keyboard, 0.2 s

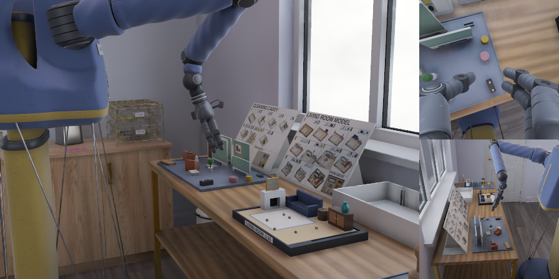R 18 347 1805, 32 94 -7, 5 -9 -100, 52, tips 0 -38 176, 15 36 178, -15 36 178. Base. Camera 508, 0 18 98, 100 2 0

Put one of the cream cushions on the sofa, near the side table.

> a32 r1 w48 q9 l2 x1
